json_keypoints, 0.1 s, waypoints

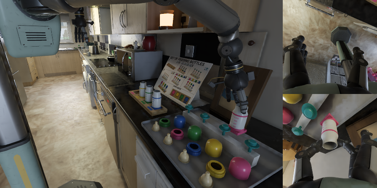R 614 -638 1070, 19 -29 -94, 82 57 -1, 34, tips 0 -27 144, 23 85 142, 0 25 146, -23 84 142. L 365 318 1300, 0 1 -100, 0 -100 -1, 126, tips 0 76 145, 23 -74 147, 0 -74 147, -23 -74 147. Base. Camera -18 -794 1331, 59 72 -37, 77 -63 0
{"right": {"points": [591.2, -603.5, 1182.3, 591.3, -653.5, 1069.9, 636.1, -622.4, 1069.3], "thumb": [0.0, -27.1, 144.3], "index": [23.0, 84.9, 141.9], "middle": [0.0, 25.1, 145.9], "ring": [-23.0, 84.4, 142.4]}, "left": {"points": [364.5, 316.7, 1419.7, 364.7, 244.6, 1299.1, 364.7, 390.7, 1300.2], "thumb": [0.0, 75.7, 144.9], "index": [23.0, -74.1, 146.5], "middle": [0.0, -74.1, 146.5], "ring": [-23.0, -74.1, 146.5]}, "base": [0.0, 0.0, 0.000]}

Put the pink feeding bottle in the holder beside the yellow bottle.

{"right": {"points": [573.4, -571.2, 1246.9, 580.1, -616.7, 1134.2, 613.5, -593.5, 1134.2], "thumb": [0.0, -14.1, 140.7], "index": [23.0, 78.6, 144.5], "middle": [0.0, 6.2, 140.0], "ring": [-23.0, 80.0, 144.1]}, "left": {"points": [364.1, 318.3, 1419.7, 364.0, 245.3, 1299.6, 363.9, 391.4, 1299.8]}, "base": [0.0, 0.2, 0.000]}
